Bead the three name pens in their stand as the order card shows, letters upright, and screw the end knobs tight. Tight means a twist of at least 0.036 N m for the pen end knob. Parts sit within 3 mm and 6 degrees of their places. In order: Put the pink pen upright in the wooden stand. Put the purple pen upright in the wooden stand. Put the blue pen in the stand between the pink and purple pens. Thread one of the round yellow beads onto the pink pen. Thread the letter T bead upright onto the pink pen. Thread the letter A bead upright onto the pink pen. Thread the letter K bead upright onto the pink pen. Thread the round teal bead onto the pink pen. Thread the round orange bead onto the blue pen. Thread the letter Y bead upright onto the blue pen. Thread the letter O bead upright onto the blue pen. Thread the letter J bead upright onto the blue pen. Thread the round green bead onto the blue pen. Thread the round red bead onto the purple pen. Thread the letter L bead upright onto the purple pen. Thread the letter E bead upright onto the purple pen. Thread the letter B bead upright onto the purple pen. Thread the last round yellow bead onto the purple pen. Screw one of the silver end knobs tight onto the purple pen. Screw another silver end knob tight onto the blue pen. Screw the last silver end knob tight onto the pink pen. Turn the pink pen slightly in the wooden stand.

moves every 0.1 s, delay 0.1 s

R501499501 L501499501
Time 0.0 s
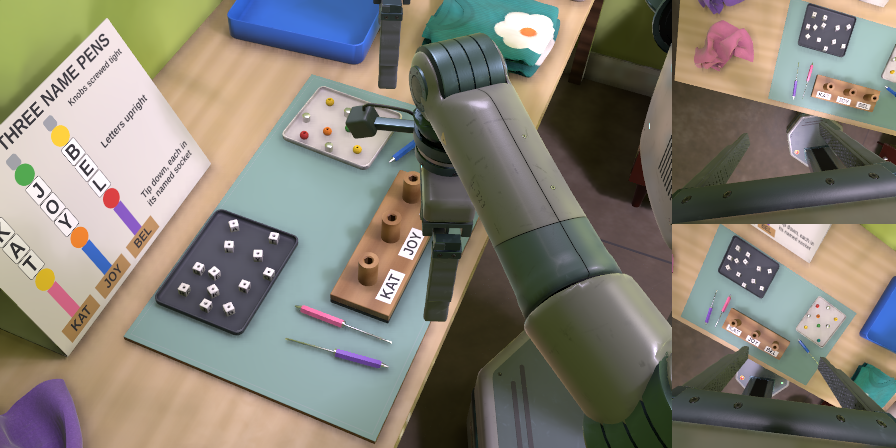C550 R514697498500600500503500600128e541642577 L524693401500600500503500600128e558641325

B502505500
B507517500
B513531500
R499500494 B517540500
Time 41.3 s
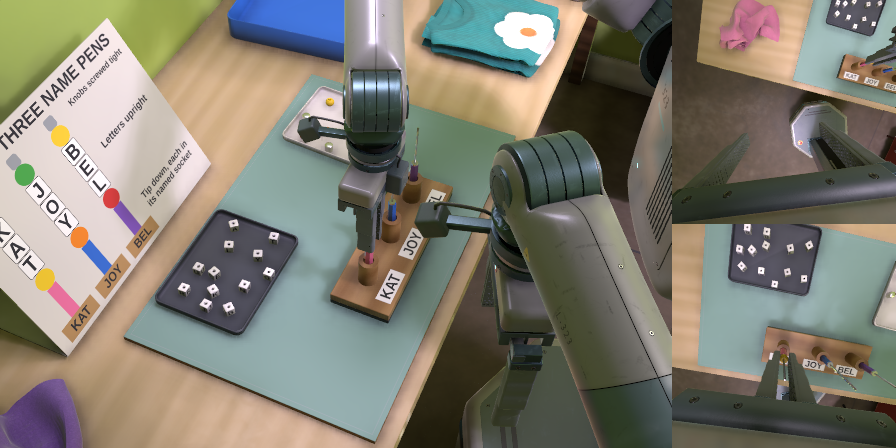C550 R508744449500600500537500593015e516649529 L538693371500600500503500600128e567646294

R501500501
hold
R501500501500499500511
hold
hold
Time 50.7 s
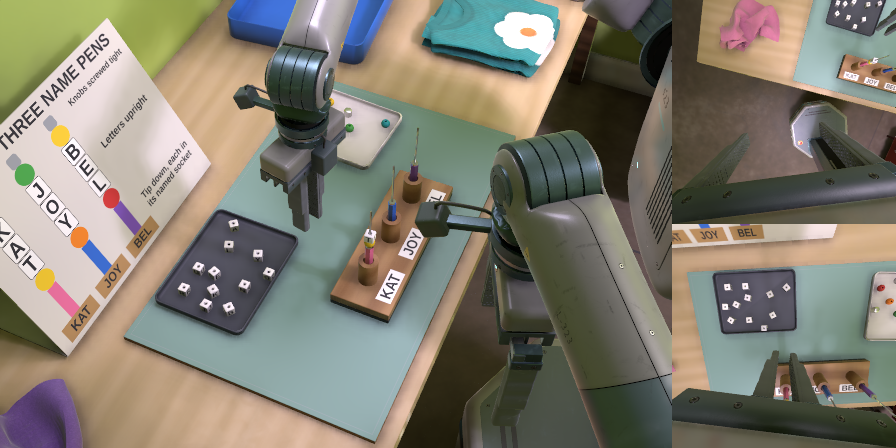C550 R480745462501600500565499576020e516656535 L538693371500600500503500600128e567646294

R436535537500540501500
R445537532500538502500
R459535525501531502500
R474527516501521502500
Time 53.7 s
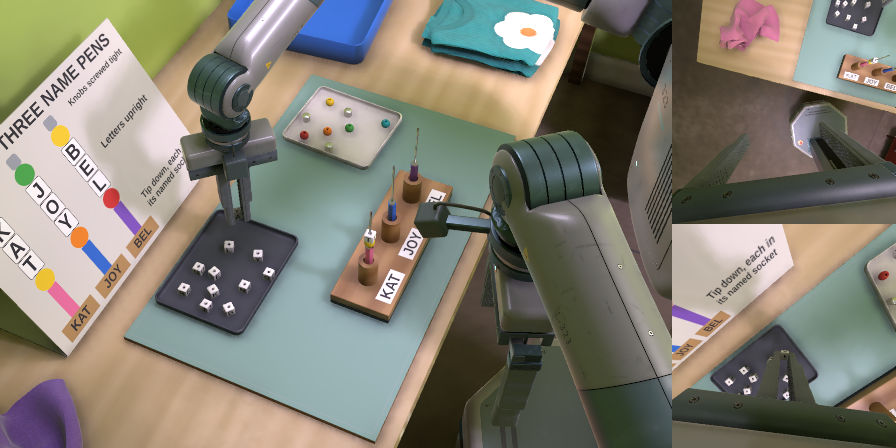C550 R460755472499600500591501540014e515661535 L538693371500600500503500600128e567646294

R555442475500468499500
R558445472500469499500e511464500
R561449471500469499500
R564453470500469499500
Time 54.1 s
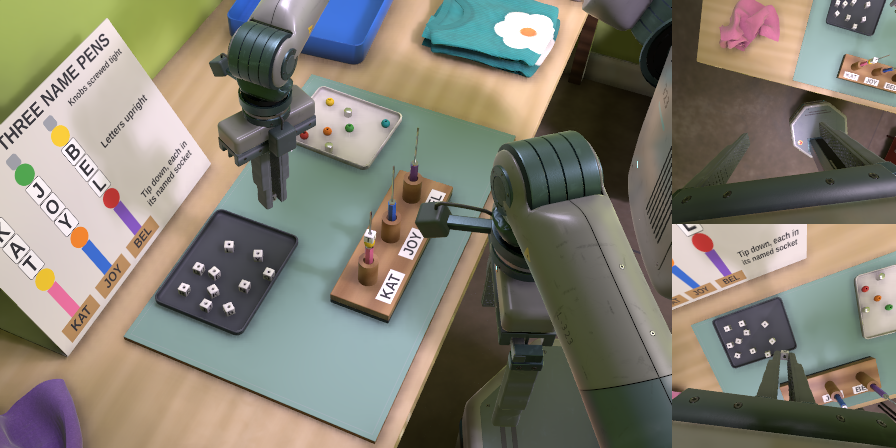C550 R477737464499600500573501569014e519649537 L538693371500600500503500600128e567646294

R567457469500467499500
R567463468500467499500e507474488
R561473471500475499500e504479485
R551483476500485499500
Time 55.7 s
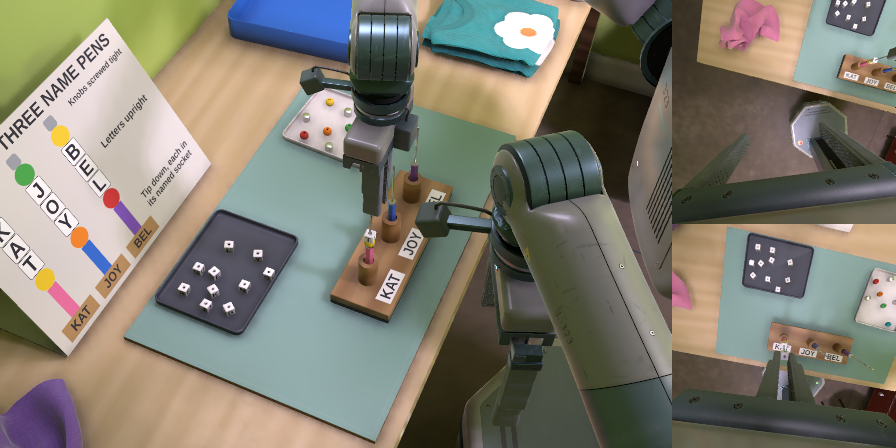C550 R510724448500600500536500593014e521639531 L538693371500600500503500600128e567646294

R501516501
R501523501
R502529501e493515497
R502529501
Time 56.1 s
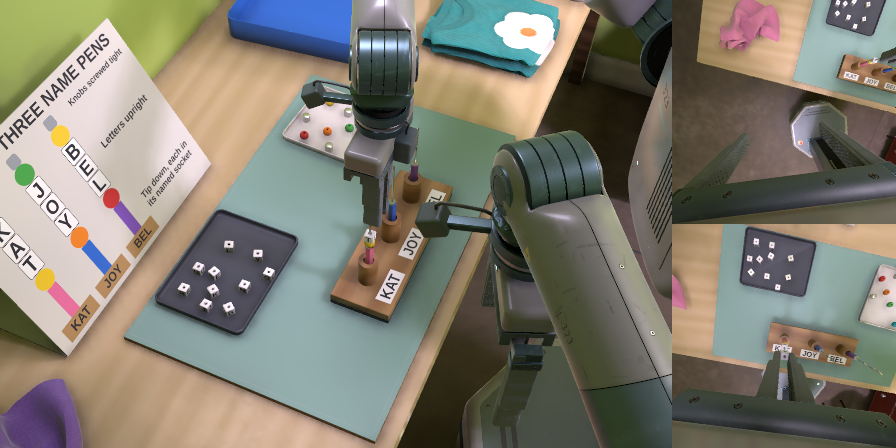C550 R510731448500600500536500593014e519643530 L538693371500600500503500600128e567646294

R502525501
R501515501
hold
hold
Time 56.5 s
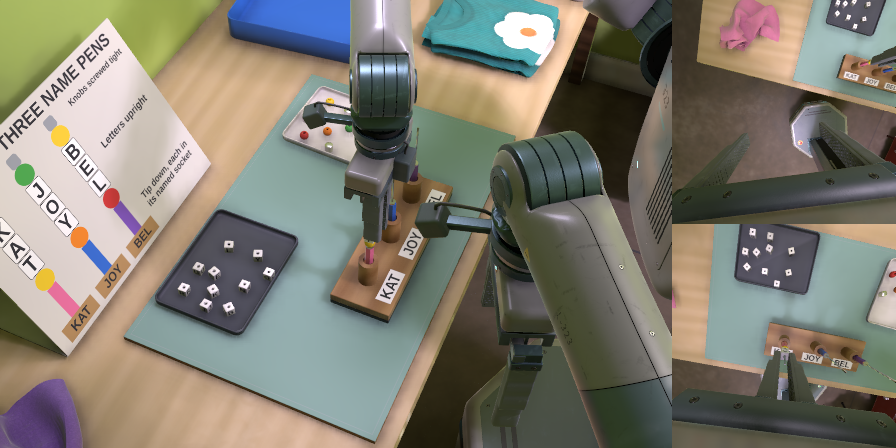C550 R510737448500600500536500593014e518646530 L538693371500600500503500600128e567646294

R501500501
hold
hold
R501500501500500500510
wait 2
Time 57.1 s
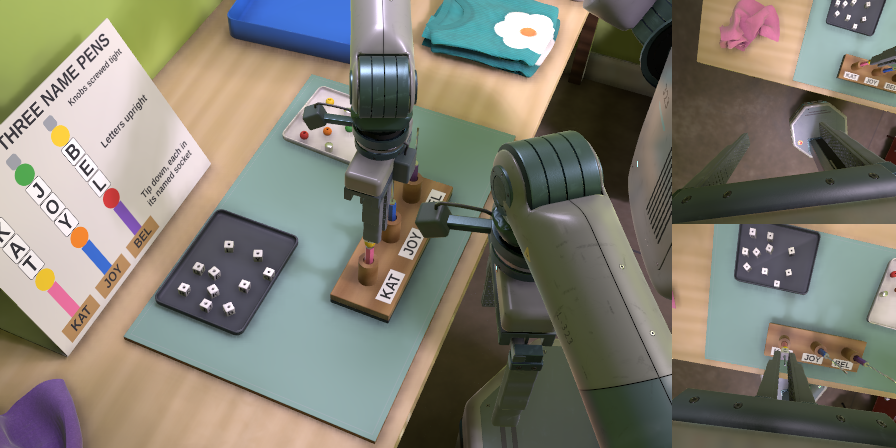C550 R510737448500600500536500593024e518646530 L538693371500600500503500600128e567646294

hold
R495493502
R484482505
R466472508500503500500
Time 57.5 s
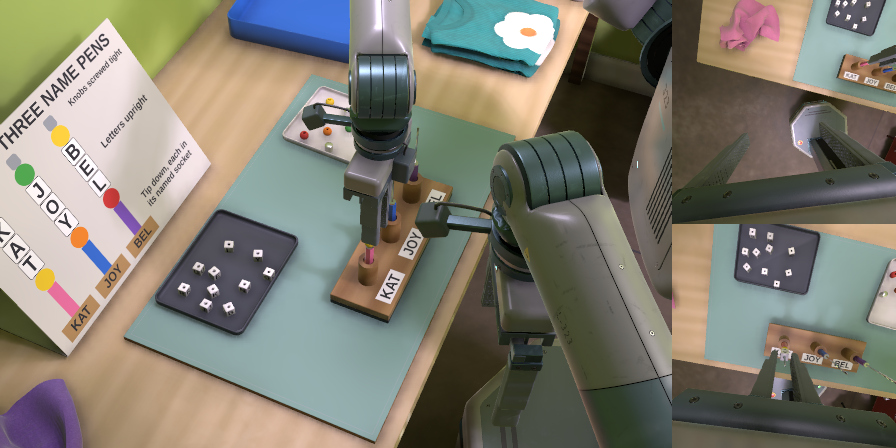C550 R509737449500600500536500593024e518646530 L538693371500600500503500600128e567646294

R447468509500510500500
R431473507500516500500e499497492
R422484503500521500500
R418500499500523501500
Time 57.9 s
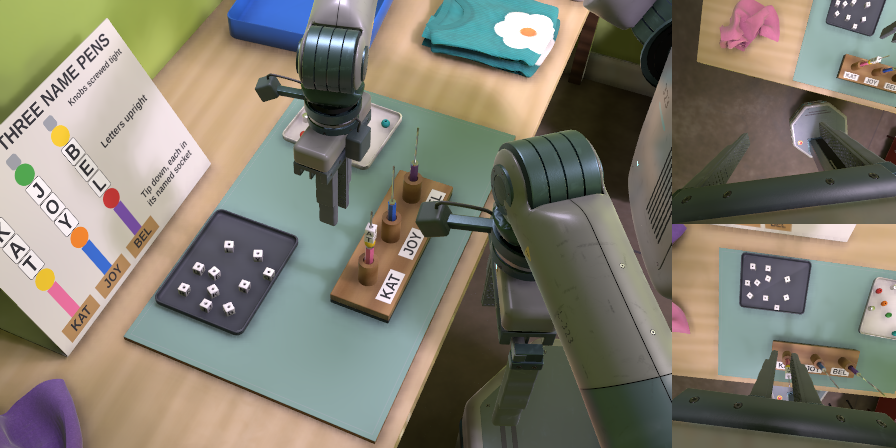C550 R489728450501600500548500588024e518645529 L538693371500600500503500600128e567646294

R418516496500523501500
R422531495500523501500
R428545493500523501500
R438557493500523502500
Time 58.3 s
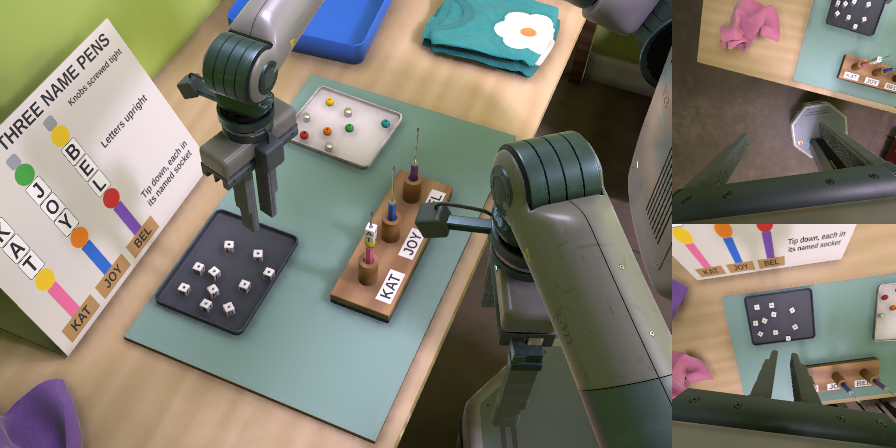C550 R464735448502600500569499573024e512654517 L538693371500600500503500600128e567646294

R449568493500521502500
R463568494500517502500e489550464
R478561496
R489544498
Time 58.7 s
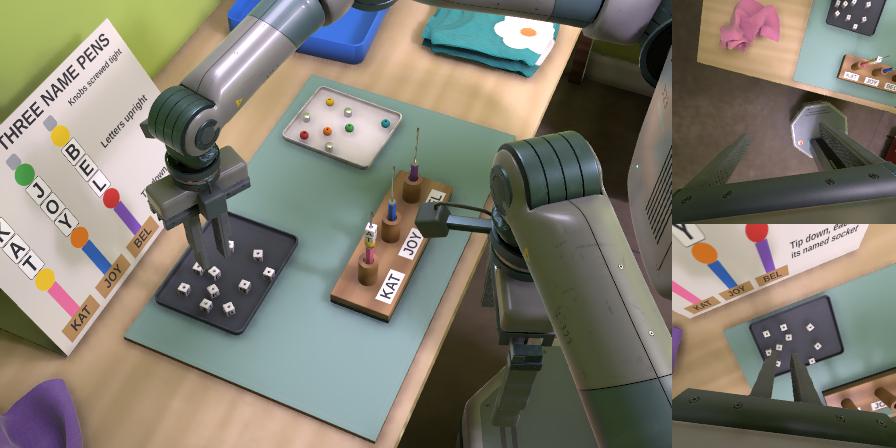C550 R450755446502600500582499558024e508670506 L538693371500600500503500600128e567646294

R497526500500502502500
R499512500
hold
hold
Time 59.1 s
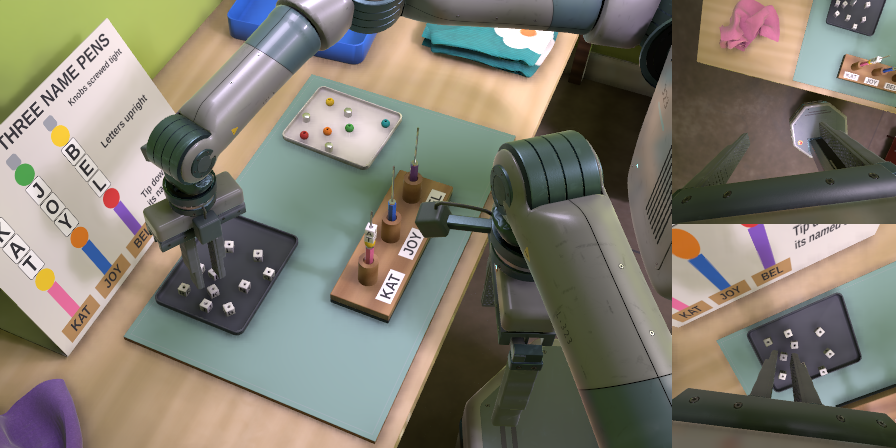C550 R449762446500600500583500556024e508674504 L538693371500600500503500600128e567646294

hold
hold
R502508501
R502516501500501500500
R502521501
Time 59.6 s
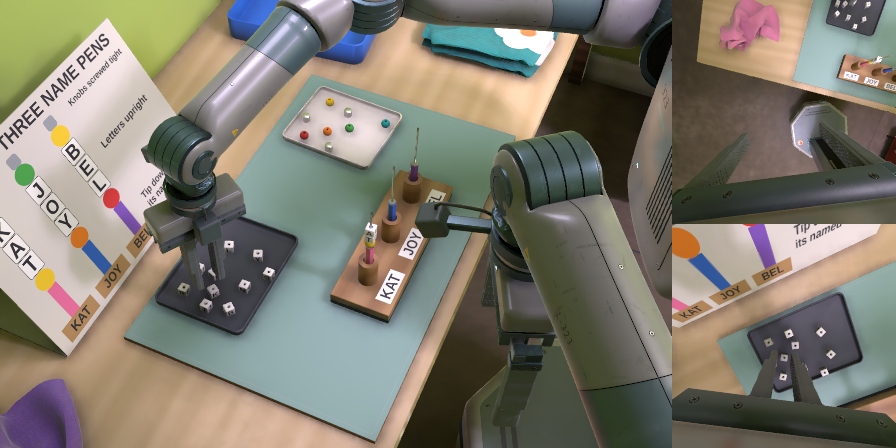C550 R449763446500600500583500556024e508675504 L538693371500600500503500600128e567646294

R501518500
R501511501
R501505501
hold
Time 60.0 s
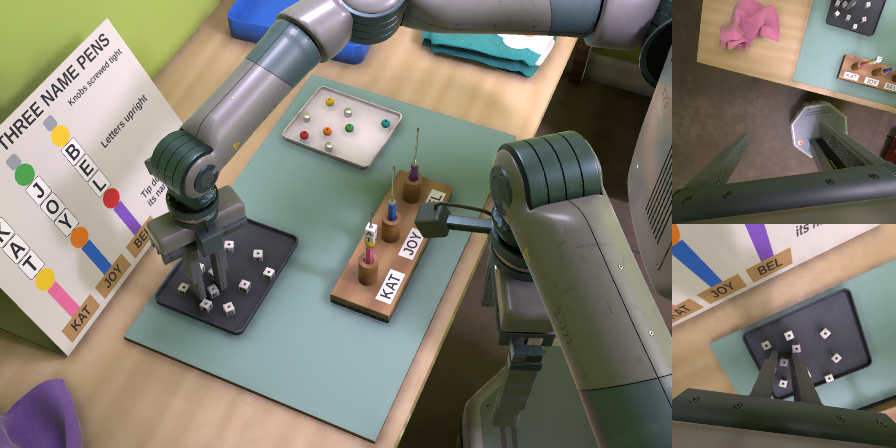C550 R449768446500600500583500555024e508678503 L538693371500600500503500600128e567646294

hold
hold
R501499501500500501487
hold
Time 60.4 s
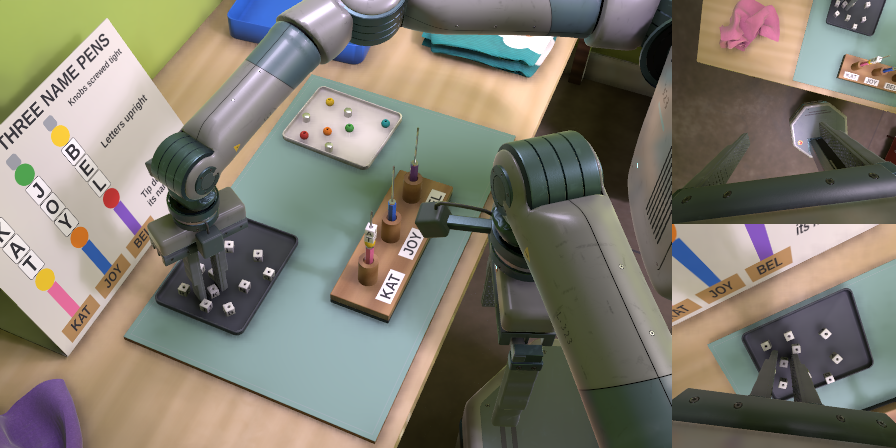C550 R449769446500600500583500555014e508678503 L538693371500600500503500600128e567646294

hold
R501499501500500500500
hold
hold
hold
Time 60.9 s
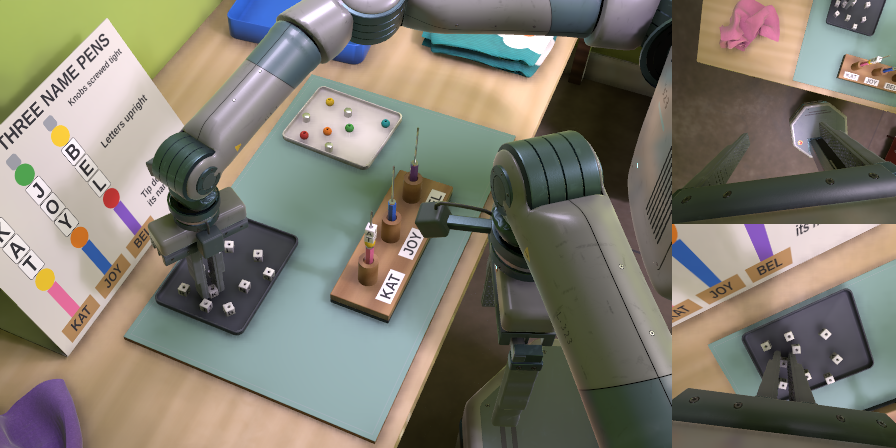C550 R449769446500600500583500555014e508678504 L538693371500600500503500600128e567646294

R504485501
R508469501500499500500
R518451502500493500500
R531440503500486500500
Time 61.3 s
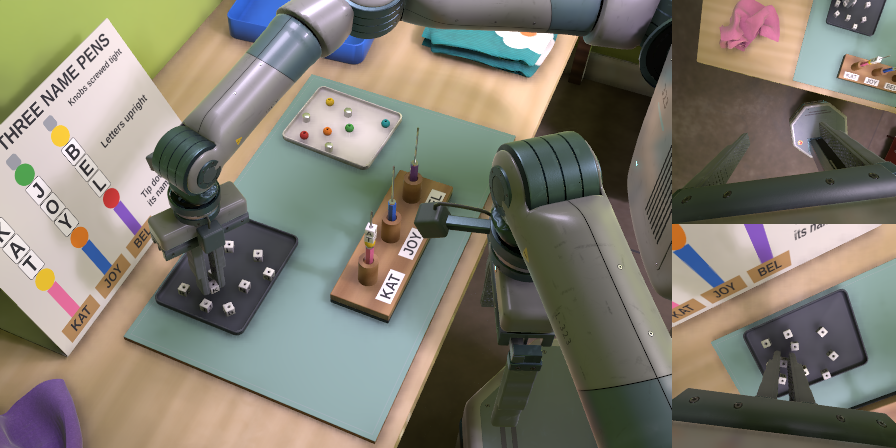C550 R450762446500600500582500557014e508673506 L538693371500600500503500600128e567646294

R544437503500481500500e510450530
R552438504500479500500
R559442505500478499500
R563445505500478499500
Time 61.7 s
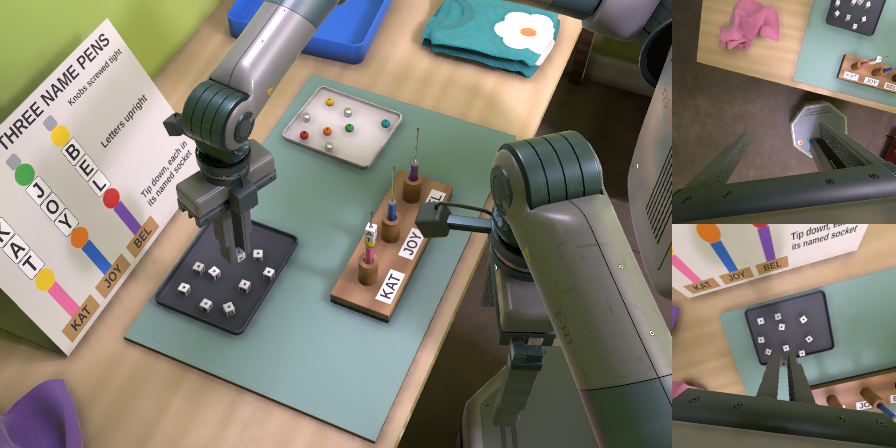C550 R465743447499600500569501573014e512657517 L538693371500600500503500600128e567646294

R567448506500479499500
R569452506500479499500
R572457506501478499500e518467525
R573462506501478498500e517471522
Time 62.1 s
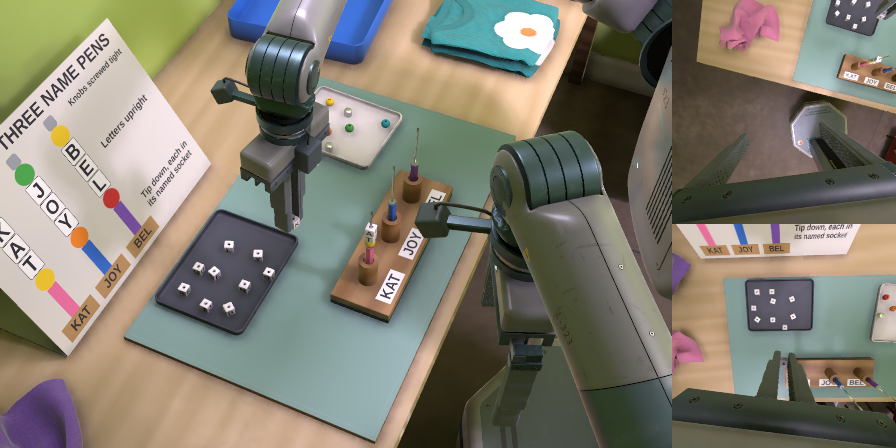C550 R482729448498600499553501585014e516648525 L538693371500600500503500600128e567646294

R567472506501483498500e515476517
R556483505500489498500e511484513
R537492504
R521497502
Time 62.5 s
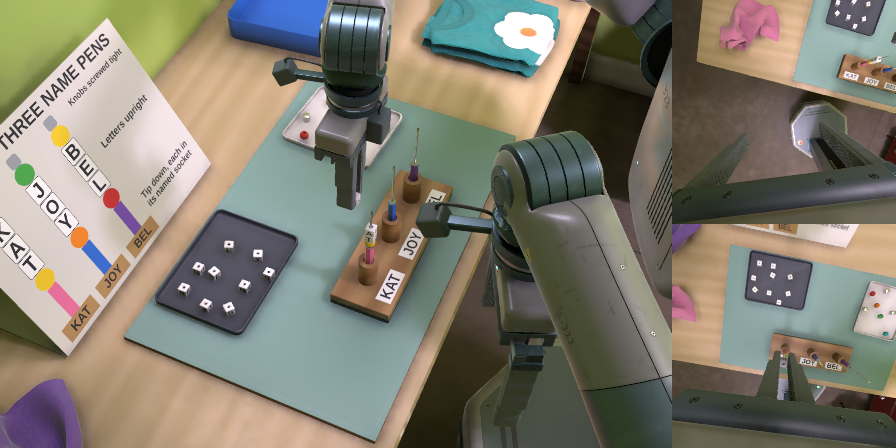C550 R503721450499600500536500593014e522638532 L539693371500600500503500600128e567646294

hold
hold
R502499501
hold
hold
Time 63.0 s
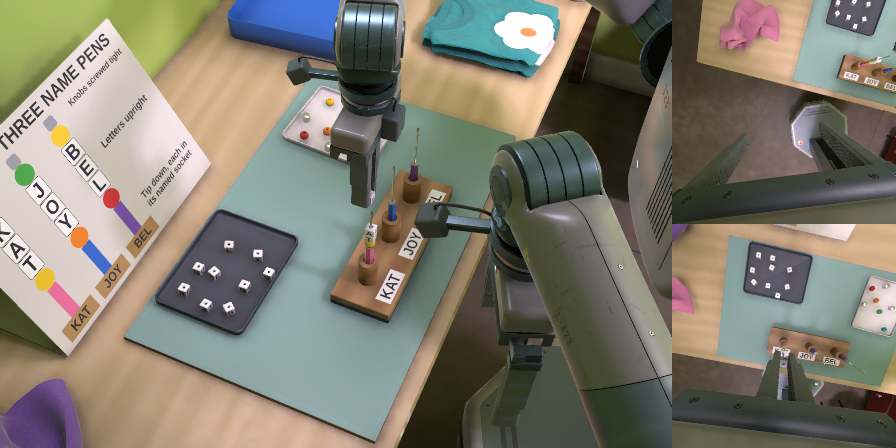C550 R505720450500600500536500593014e522638532 L538693371500600500503500600128e567646294

R504506500
R506512499
R507515499
R504514500
R503514501
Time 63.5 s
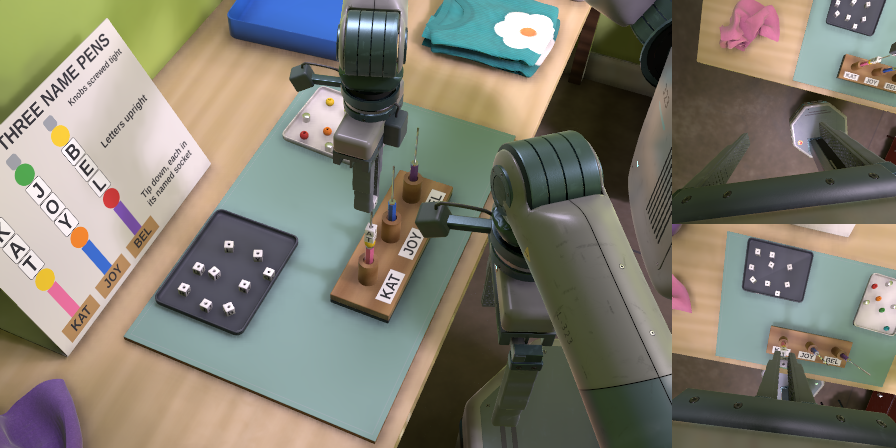C550 R507724450500600500536500593014e521639532 L538693371500600500503500600128e567646294

R501516501
R501522501
R501526501
R501522501
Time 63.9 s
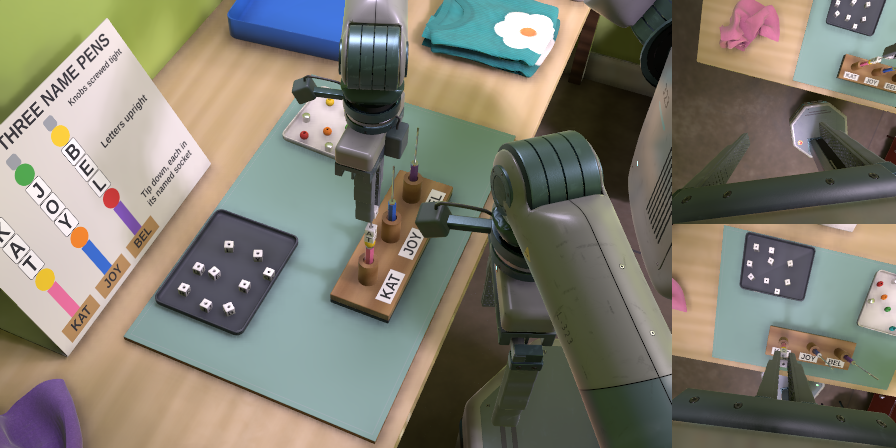C550 R507730450500600500536500593014e519643531 L538693371500600500503500600128e567646294

hold
hold
hold
hold
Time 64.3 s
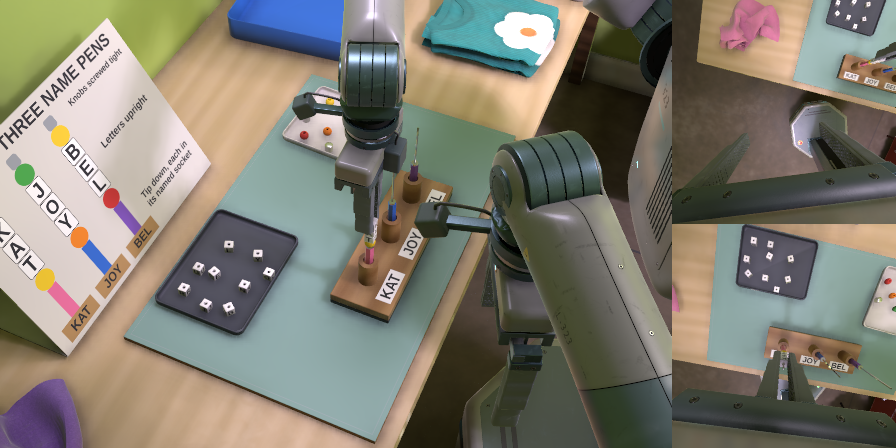C550 R507734450500600500536500593014e518645531 L538693371500600500503500600128e567646294

hold
hold
R501500501
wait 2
R501500501500500500510
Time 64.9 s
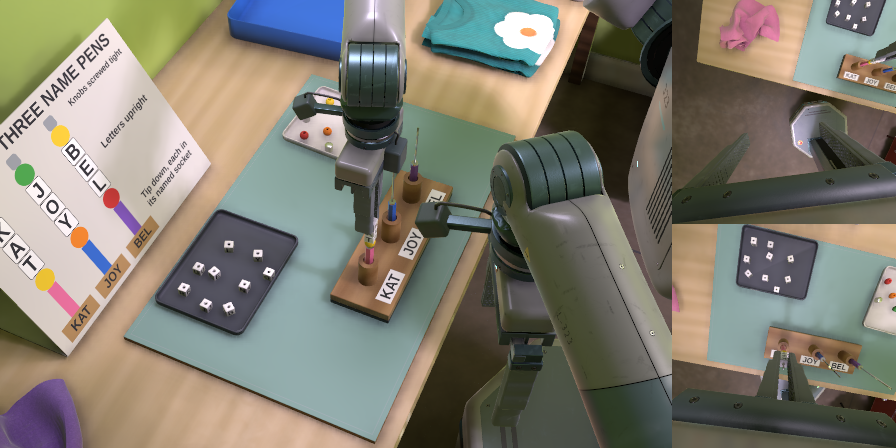C550 R507734450500600500536500593014e518645531 L538693371500600500503500600128e567646294

hold
hold
hold
R497493505
R490483513e507492510
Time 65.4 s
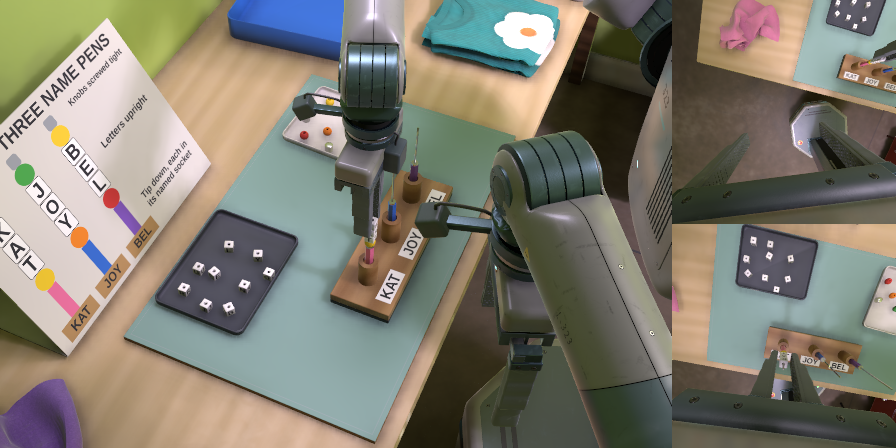C550 R507734450500600500536500593024e518645531 L538693371500600500503500600128e567646294

R485474529
R485470549500501501500
R490474567
R498484579500502500500e533500568
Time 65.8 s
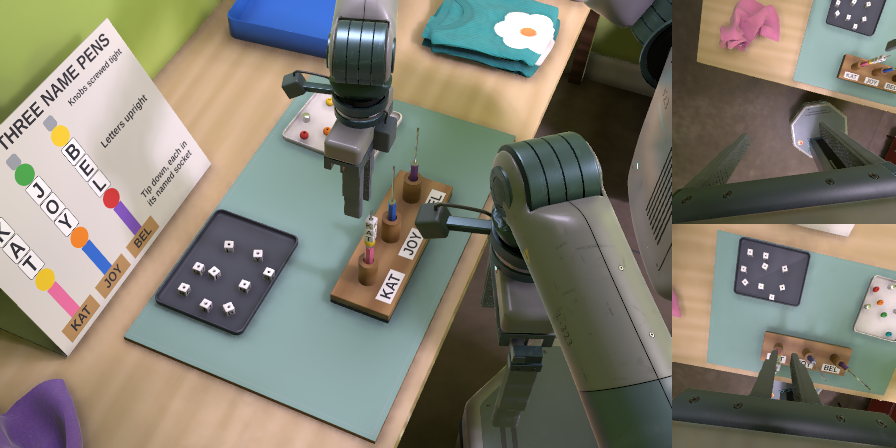C550 R502727459500600500536500593024e524642543 L538693371500600500503500600128e567646294

R506495584
R512505585
R517512583501501500500e543519569
R519519582501502500500e546523566
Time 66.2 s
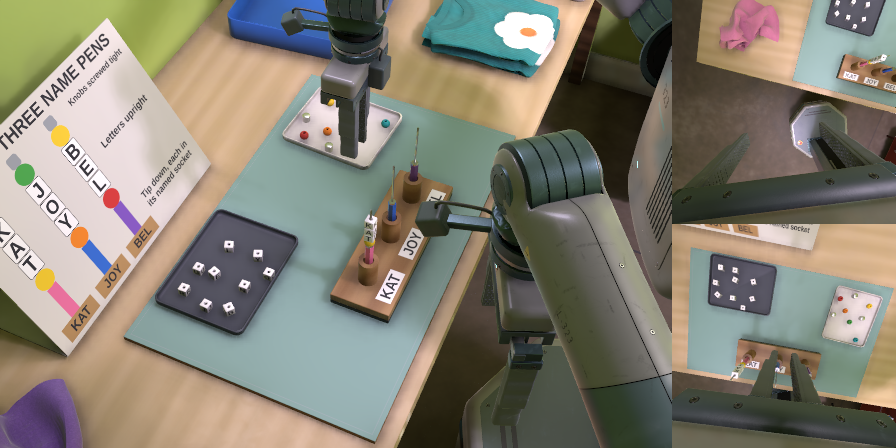C550 R503726485500600499537501593024e536646566 L538693371500600500503500600128e567646294

R521524580e549526562
R522530578e551531559
R523536575e552534554
R523542571500501500500e552537548
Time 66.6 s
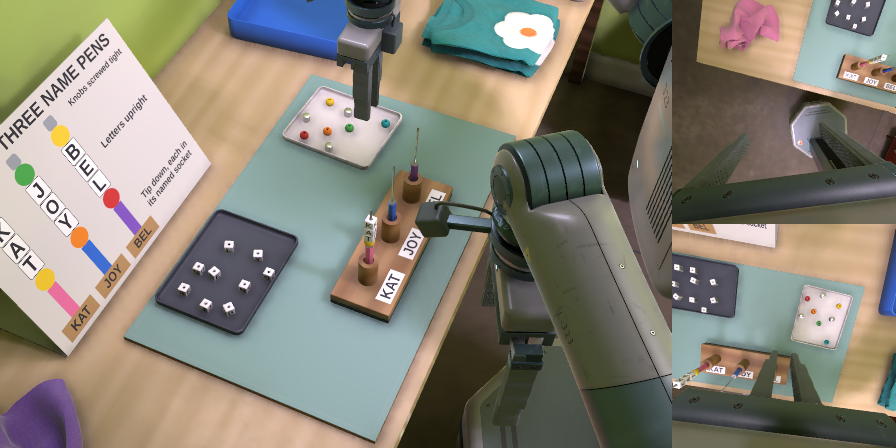C550 R509733510500600500539501592024e552655586 L538693371500600500503500600128e567646294

R522549565500502500500e549539541
R520557558e543539533
R517558545
R512553530
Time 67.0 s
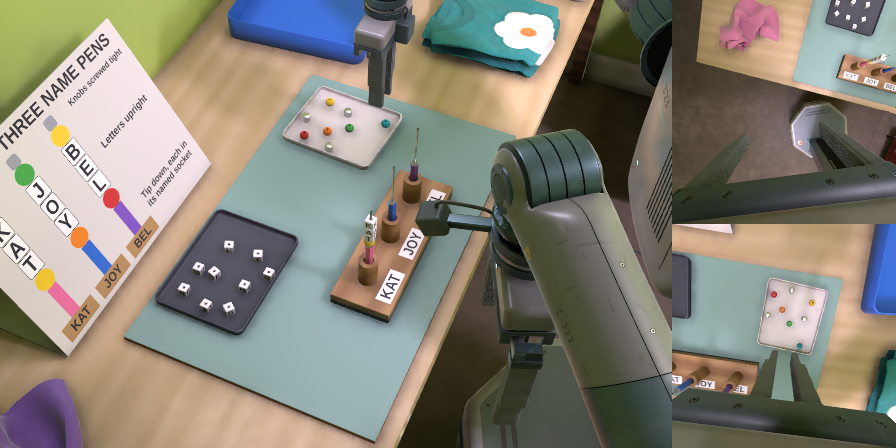C550 R515749531500600499540501592024e567667598 L538693371500600500503500600128e567646294

R507539516
R503523507
hold
hold
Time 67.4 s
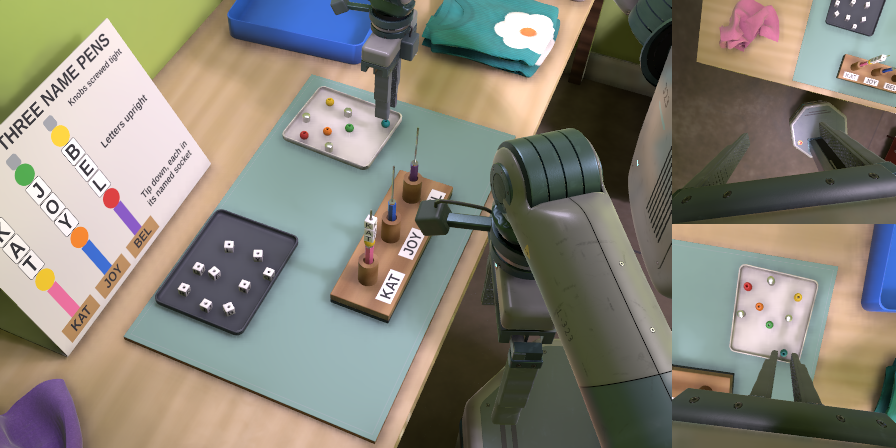C550 R517762537500600499540501591024e569672600 L538693371500600500503500600128e567646294

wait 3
R501499499
R501499498
hold
hold
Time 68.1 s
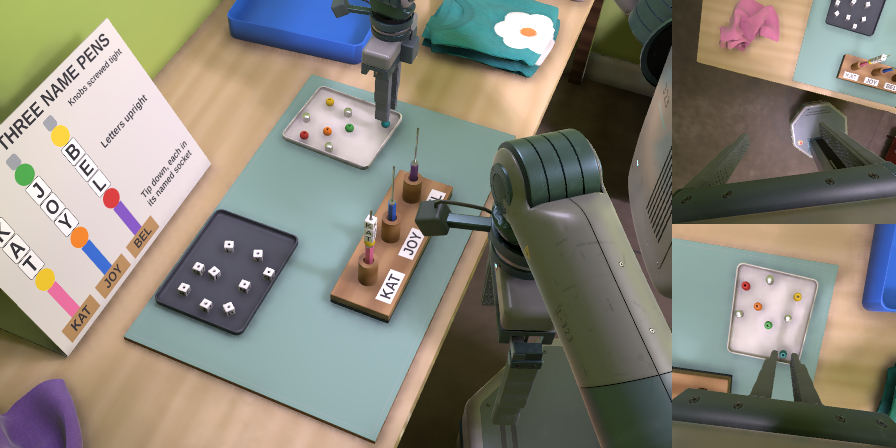C550 R517762536500600500540501591024e569672600 L538693371500600500503500600128e567646294

hold
hold
R501508499
R500516499
R500520499
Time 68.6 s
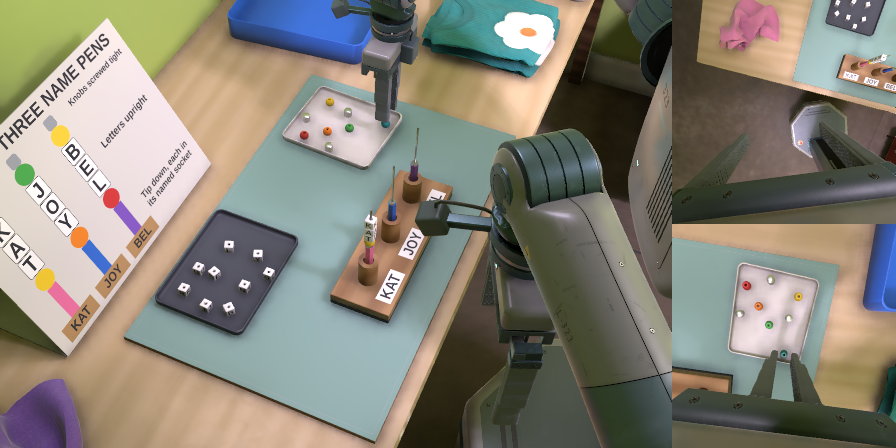C550 R517763536500600500540501591024e568673600 L538693371500600500503500600128e567646294

R500517499
R501511500
hold
hold
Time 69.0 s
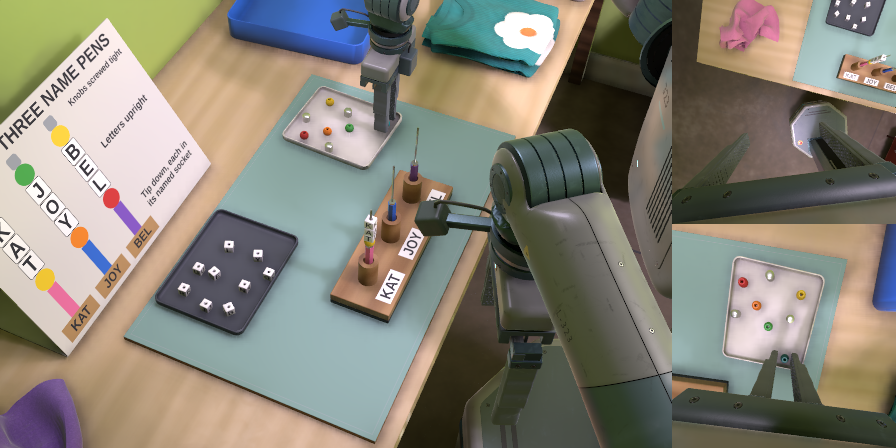C550 R517769536500600500540500591024e567675599 L538693371500600500503500600128e567646294

hold
R501499500501500500489
hold
hold
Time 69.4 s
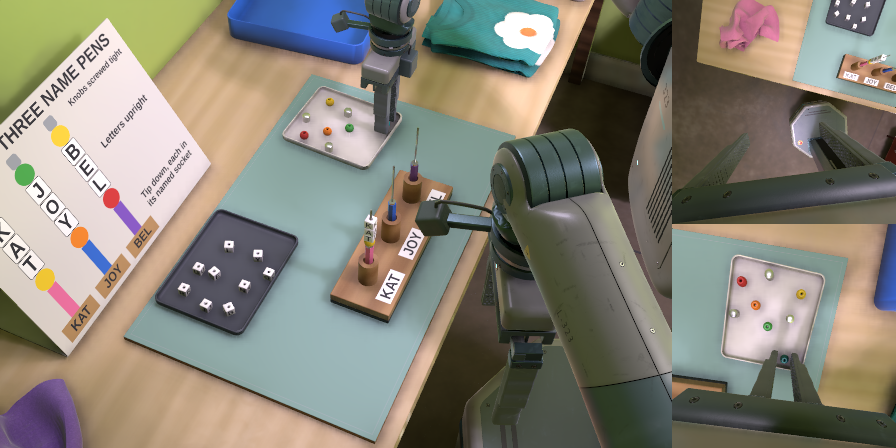C550 R517769536500600500540500591020e567675599 L538693371500600500503500600128e567646294

hold
hold
hold
R500485496e498491498
R499469489e495484496
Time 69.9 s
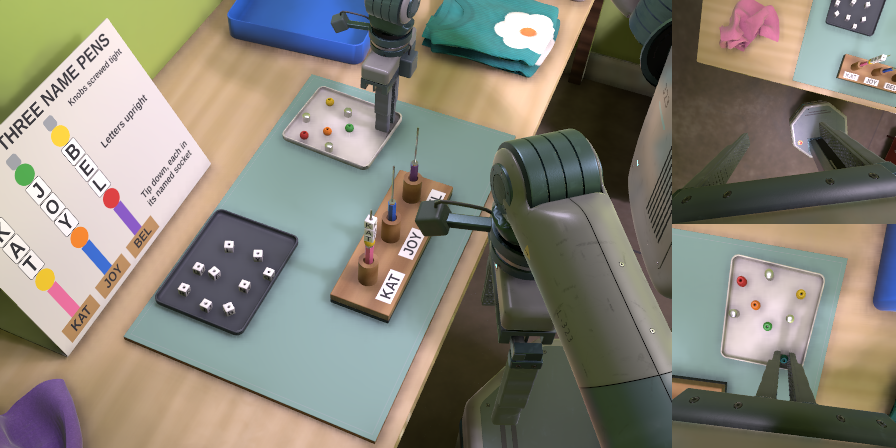C550 R517768536500600500540500591015e567674599 L538693371500600500503500600128e567646294

R497452472e483475488
R495443454500499500500e469468478
R493442438e455462466
R492445428500498499500e447462457
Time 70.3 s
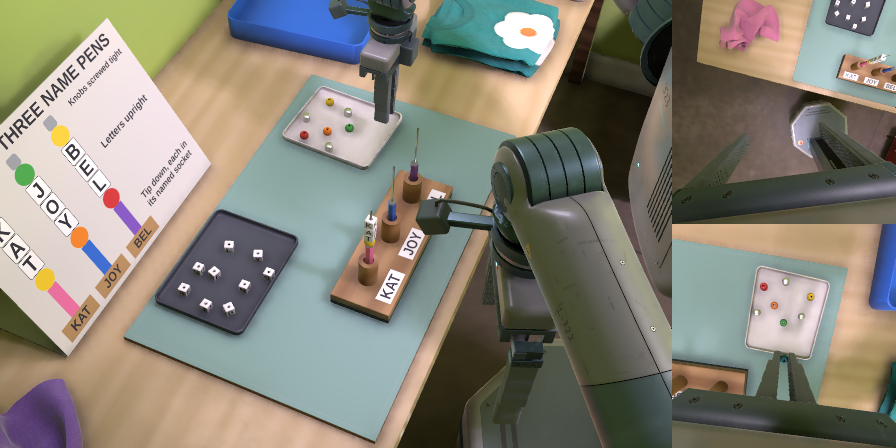C550 R515753524499600500540500592015e560665594 L539693371500600500503500600128e567646294

R492450423e445461450
R492454420e445462443
R491457418500498500500e447462437
R491459417e451464433
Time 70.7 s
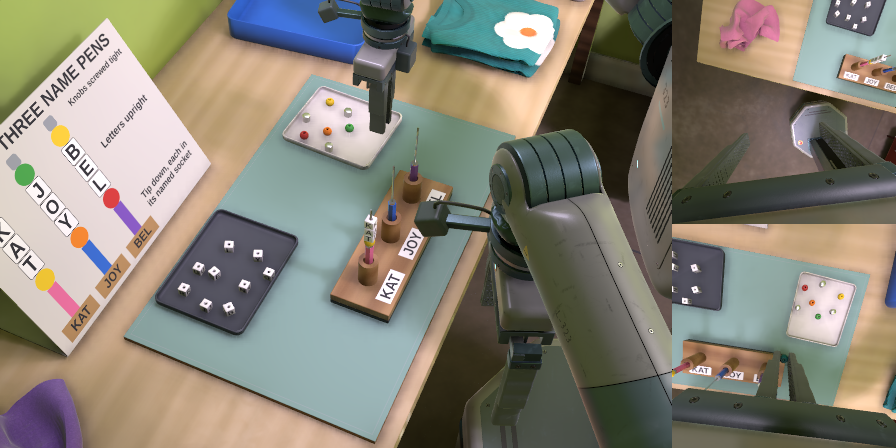C550 R512737500500600501539499592015e543653577 L538693371500600500503500600128e567646294

R491461416499498500500e455467429
R491464415e460471426
R491467413499498500500e463475423
R491472414e468479422
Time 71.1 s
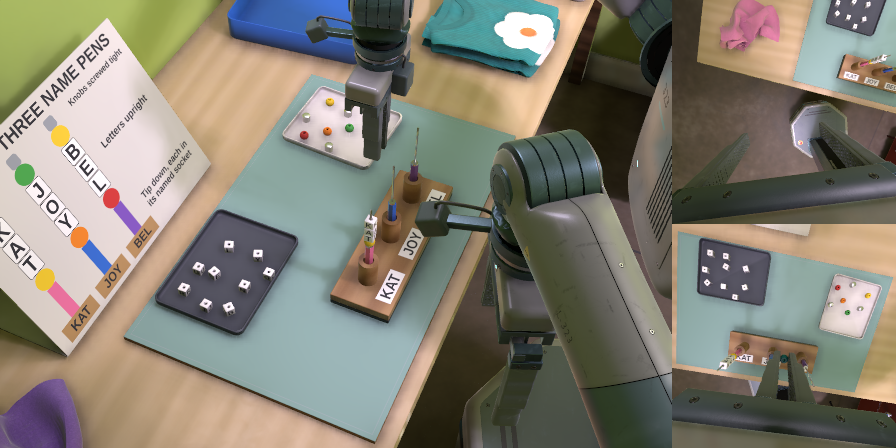C550 R509726473500600501537499593015e529642553 L538693371500600500503500600128e567646294

R492479424e474485429
R494487438e480492442
R496494460e488496463
R498497480e493500481
